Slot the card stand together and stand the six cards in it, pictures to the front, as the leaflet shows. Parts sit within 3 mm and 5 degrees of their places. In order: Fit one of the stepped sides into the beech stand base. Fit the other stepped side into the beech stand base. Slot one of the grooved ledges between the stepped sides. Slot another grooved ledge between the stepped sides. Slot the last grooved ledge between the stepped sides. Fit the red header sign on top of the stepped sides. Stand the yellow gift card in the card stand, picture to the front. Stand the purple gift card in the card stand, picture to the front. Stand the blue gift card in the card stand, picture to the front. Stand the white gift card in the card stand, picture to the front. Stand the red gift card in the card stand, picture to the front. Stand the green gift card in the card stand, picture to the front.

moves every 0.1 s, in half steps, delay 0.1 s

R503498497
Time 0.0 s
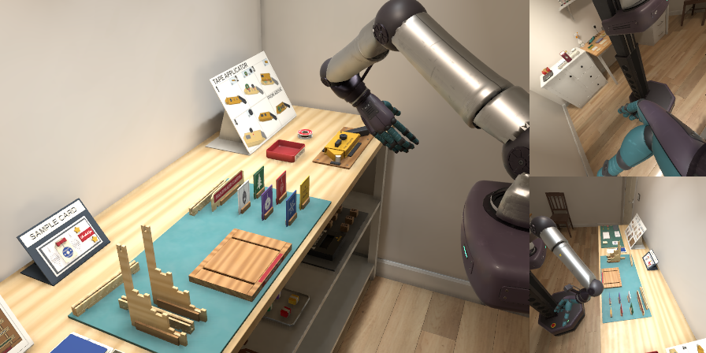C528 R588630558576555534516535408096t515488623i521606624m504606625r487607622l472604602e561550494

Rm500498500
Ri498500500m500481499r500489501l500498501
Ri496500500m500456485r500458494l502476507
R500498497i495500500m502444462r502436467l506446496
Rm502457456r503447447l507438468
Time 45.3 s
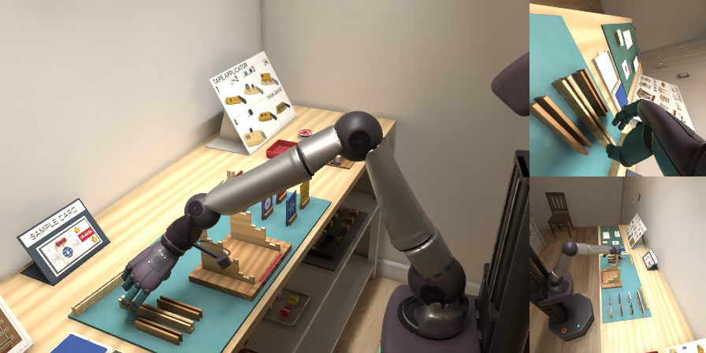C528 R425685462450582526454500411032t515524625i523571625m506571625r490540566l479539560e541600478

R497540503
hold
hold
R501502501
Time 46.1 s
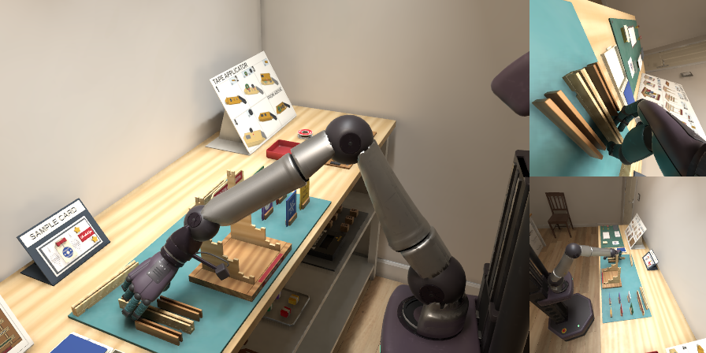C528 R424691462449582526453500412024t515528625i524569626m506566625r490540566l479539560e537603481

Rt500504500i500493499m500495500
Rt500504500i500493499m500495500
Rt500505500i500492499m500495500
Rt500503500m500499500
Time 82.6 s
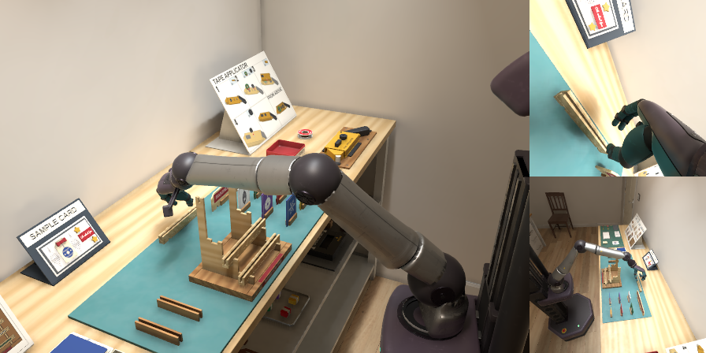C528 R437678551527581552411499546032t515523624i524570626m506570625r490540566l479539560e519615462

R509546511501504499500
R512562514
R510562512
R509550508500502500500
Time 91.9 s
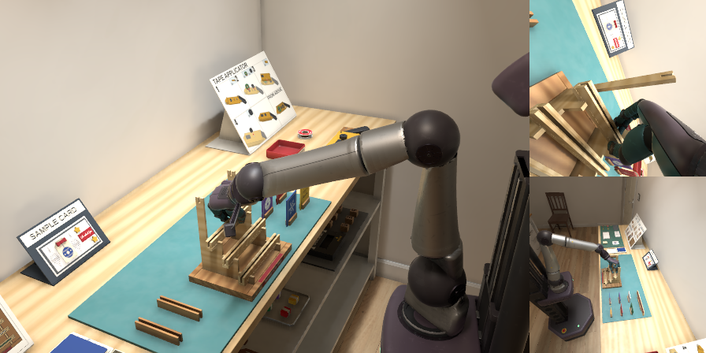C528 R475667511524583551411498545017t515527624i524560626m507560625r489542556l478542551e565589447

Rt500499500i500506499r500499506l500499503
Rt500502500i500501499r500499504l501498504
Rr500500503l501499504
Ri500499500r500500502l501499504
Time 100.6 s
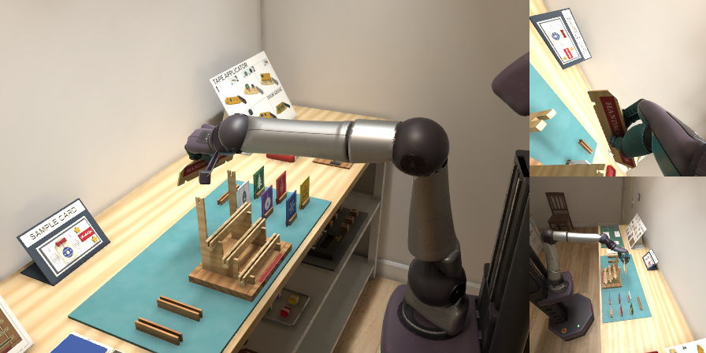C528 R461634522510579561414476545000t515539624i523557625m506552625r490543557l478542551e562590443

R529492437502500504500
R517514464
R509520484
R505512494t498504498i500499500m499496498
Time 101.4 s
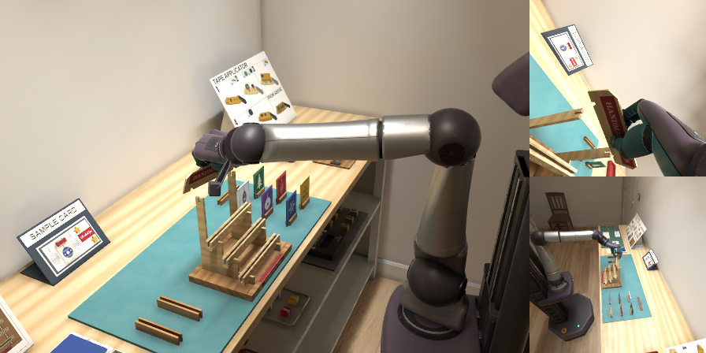C528 R466632509508578562415473545001t515538624i523557625m506552625r490543557l478541552e573588446

hold
R503500500500496497500
R503500500498492496500r500499501l500500501
R504500501498488493500
R503498503498488493500
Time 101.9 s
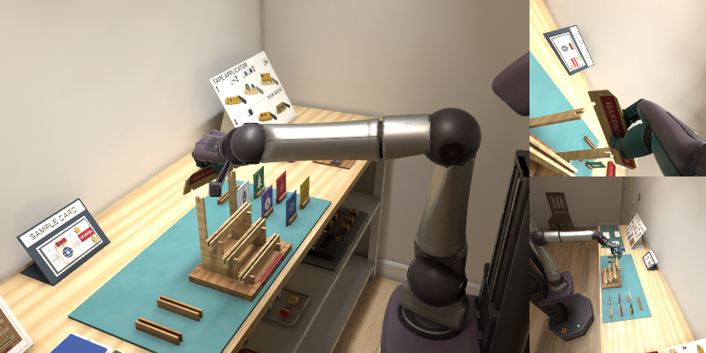C528 R466632509508578562414474543001t515538624i523557625m506552625r490542558l479541552e573588446

R503498503498488493500
R503498500498486493500
R503500500498486493500
R504500501498486493500
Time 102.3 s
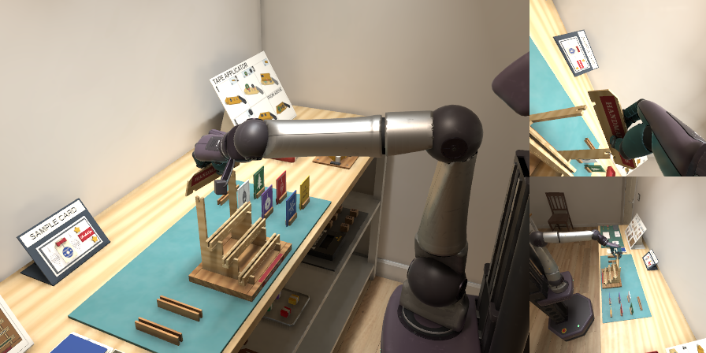C528 R466632509507578562410478538001t515538624i523557625m506552625r490542558l478541553e575587448

R504500501498488493500
R504500501497488492500
R503500500497488492500
R503500500498488493500
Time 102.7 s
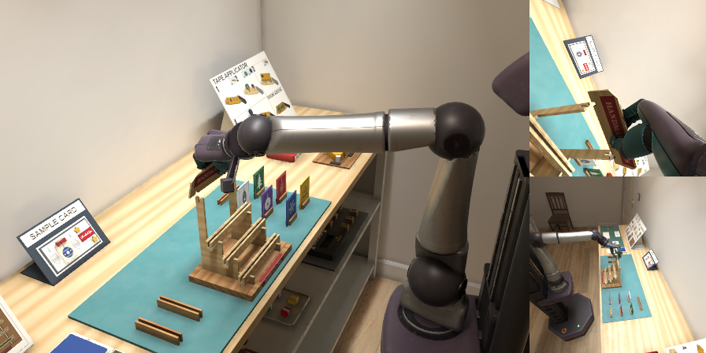C528 R467632509506578562407482531001t515538624i523557625m506552625r490542558l478541553e577587450

R503498500498490496500
hold
hold
hold
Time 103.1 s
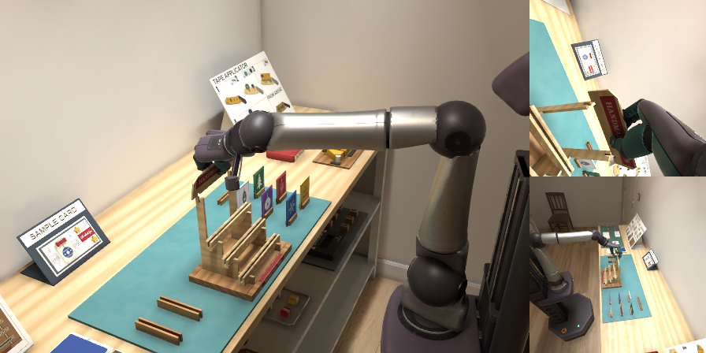C528 R467632509505579562405485526001t515538624i523557625m506552625r490542558l478541553e577587452

R501500501
hold
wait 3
R501502501
R501508501499500501500
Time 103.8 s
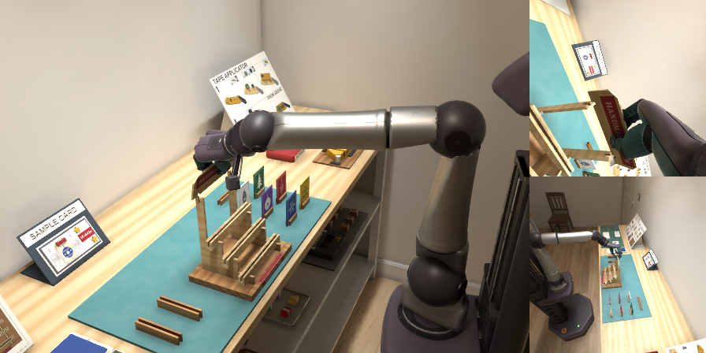C528 R467633509505579561404486526001t515538624i523557625m506552625r490542558l478541553e577587452

R501512501
R503512503
R503510503
R504510501
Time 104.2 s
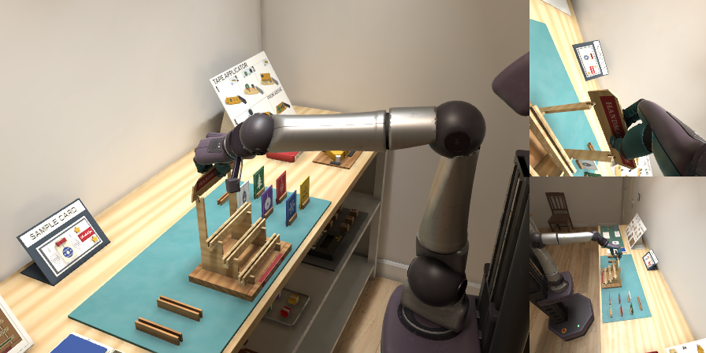C528 R466635509504579561404485526001t515538624i523557625m506552625r490542558l478541553e577587452

R503508500
R503506500
R503504500499498499500
R503504500498498496500
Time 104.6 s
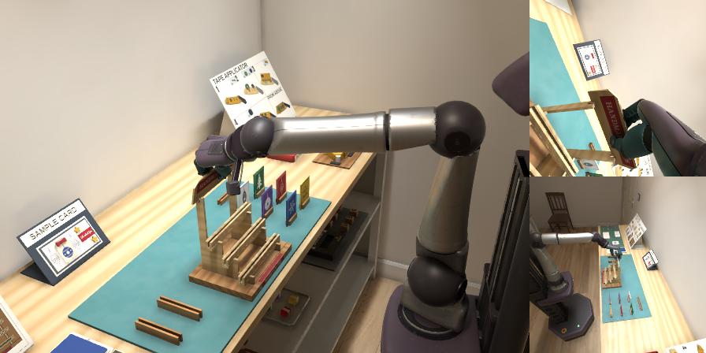C528 R467636509504579561405485526001t515538624i523557625m506552625r490542558l478541553e577587452

R503502503495500490500
R500502503492500485500
R497504503489500479500
R494506503486500476500
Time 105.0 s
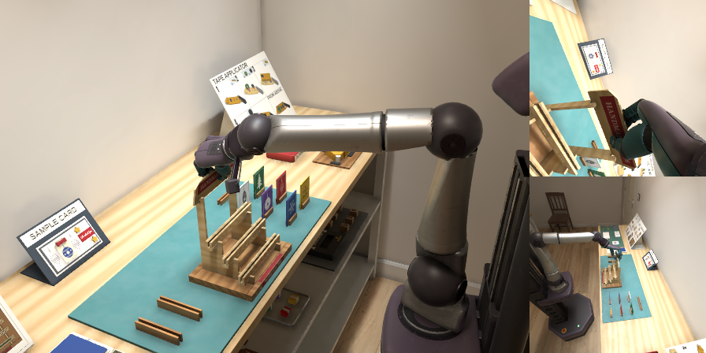C528 R467637509508580559404491526001t515538624i523557625m506552625r490542558l478541553e575587450

R494508503488500478500
R494510503491500483500
R497512503
R500512503496500496500
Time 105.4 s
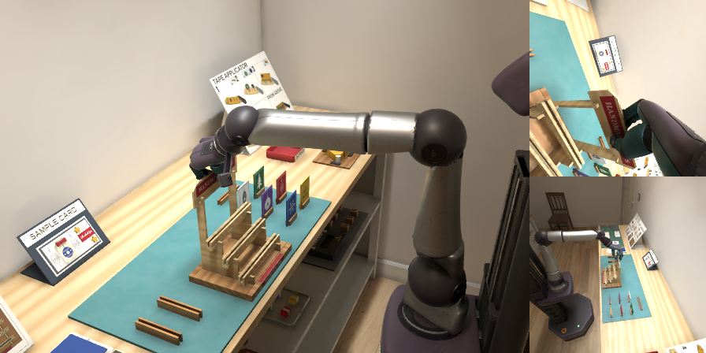C528 R466638509518582554404504526001t515538624i523557625m506552625r490542558l478541553e568588447

hold
hold
R503502500500500500500
hold
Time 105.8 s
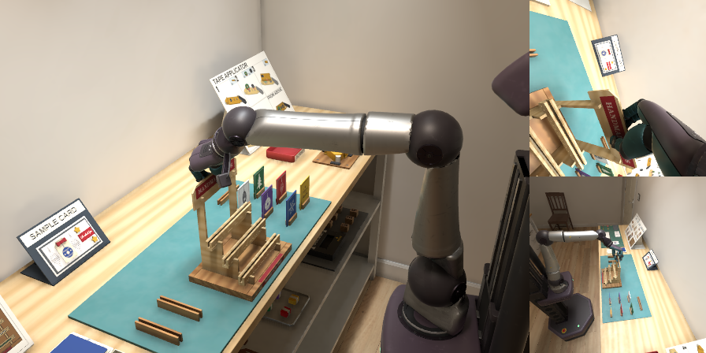C528 R466640509519583553404505526001t514538624i523557625m506552625r490542558l478541553e566589446

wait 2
Rt499503499m500498499
Rt501500500i500499500m500499500
Rt500498500i500502500m500502500
Rt500496500i500505500m500504500
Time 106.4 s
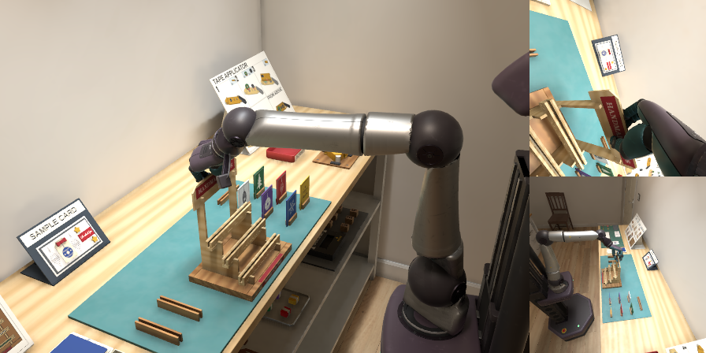C528 R466640509519583553404505526001t514538624i523557625m506552625r490542558l478541553e566589446

Rt500493500i500508500m500511500r500500502l500500501
Ri500505500m500510500r500500503l501498503
Rt501496501m500507500r500500504
Rr500500503l500500502
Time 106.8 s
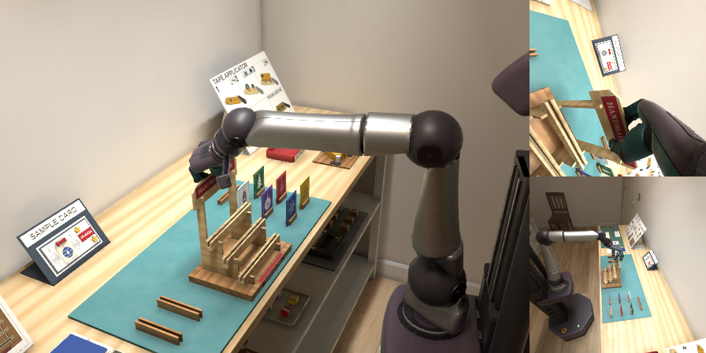C528 R466640509519583553404505526015t514532624i523563625m506561625r490542560l478540554e566589446

Rl500500502
Rr500500502
Rr500500502l500500502
hold
Rr500499501l500500502
Rr500499501
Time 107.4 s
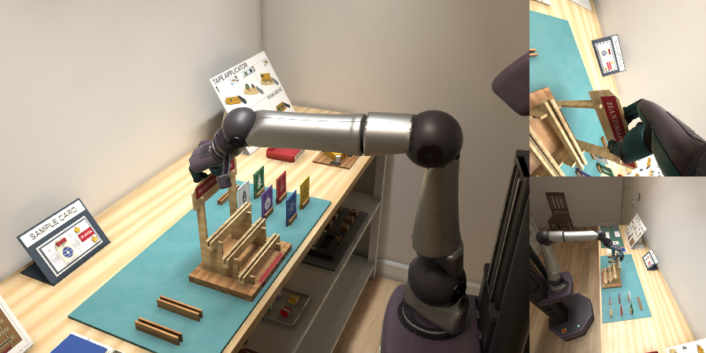C528 R466640509519583553404505526018t515530625i523563625m506564625r490541565l478540559e566589446

R503496503t500498500i500502500m500502500
R503480503r500499501l501500500
R504464501t500496500i500504500m500504500
R503452500
R503450500
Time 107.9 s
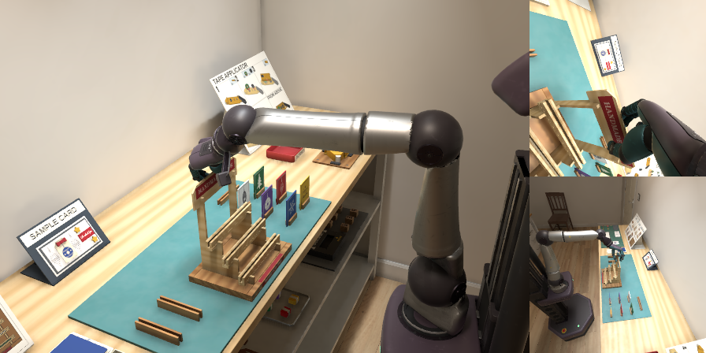C528 R466638509519583553404505526022t515528625i523565625m506566625r490540566l479539559e566589447

R501464501
R503478503
hold
hold
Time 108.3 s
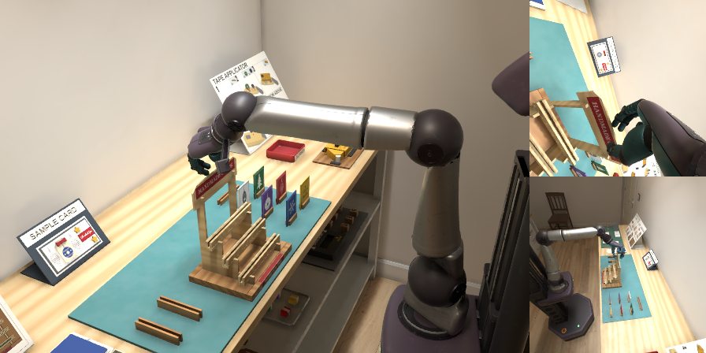C528 R466632509519583553404505526026t515526625i523567625m506568625r490540566l479539559e566588447

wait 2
Rt500499500i500502501m500499500
Rt500491501i499511502m500491494
Rt500478502i497524502m499479477
Rt500469500i493532499m500478461
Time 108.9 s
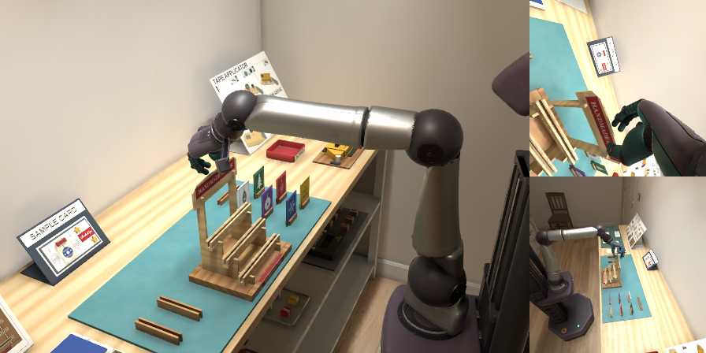C528 R466631509519583553404505526029t515524625i523571626m506566624r490540566l479539559e567588447

Rt500470497i493526496m500487459
Ri495515496m501496473
hold
Rt501497499m500499495
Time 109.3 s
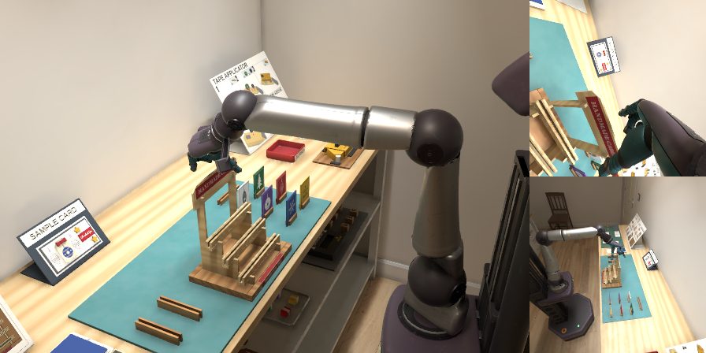C528 R466631509519583553404505526066t514491624i516601625m506544579r490540566l479539559e567588447

hold
hold
hold
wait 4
R509490517500492500500t500501500i500501499
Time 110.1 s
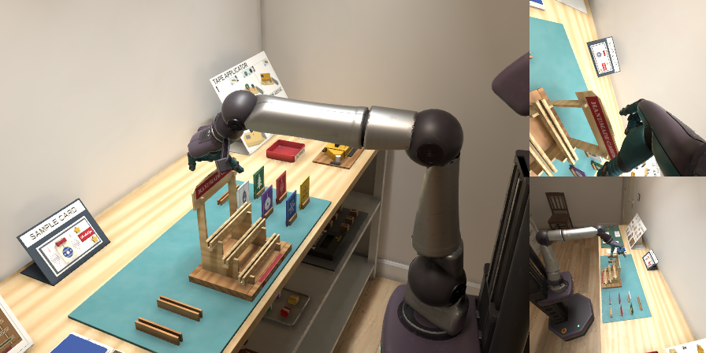C528 R466631509519583553404505526070t515488623i516604624m506543574r490540566l479539559e566588447

R517480535500482500500t500502501i499500500
R526468560499470501500
R536460576499462501500t500503501i499500500
R543458589497456503500i500499500
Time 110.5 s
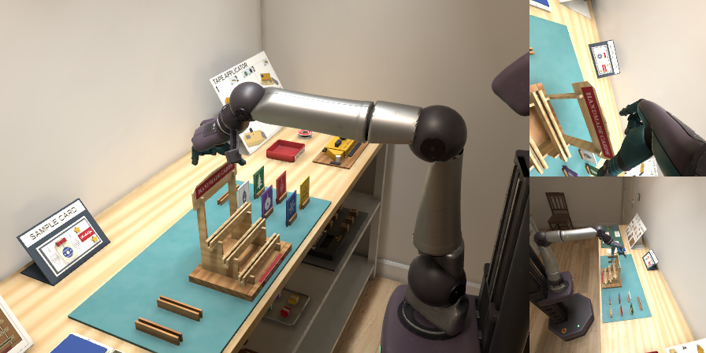C528 R468628515514583554401506516068t515490624i515603625m506543574r490540566l479539559e569588450

R548458593497452503500t500503501
R556468593497452503500t499507501i500495501m500500499r500500499
R563480588500450503500t500502501i500498501m500501500r500501500
R573498583500450503500t500505501i500494502m500500499r500500499l500500499
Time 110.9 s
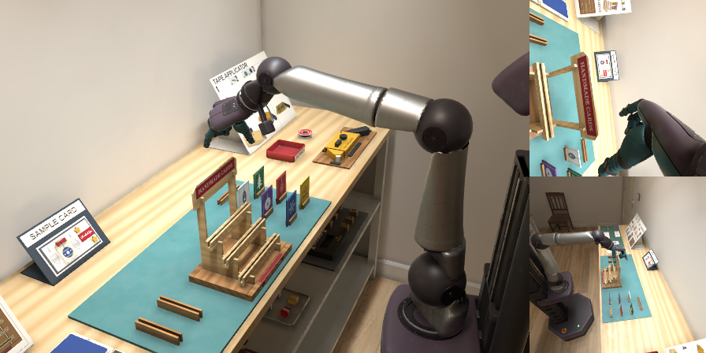C528 R476623531497584554401505487060t515496625i515599626m506543574r490540566l479539559e574587456

R578514580500450503500t500501499i500498500m500500501r500500501l500499500
R584526577500450503500t500502501i500496501m501500500r500500499
R585536576499450504500t500501499i500501499m500500501r500500501l500500501
R586548574497450503500
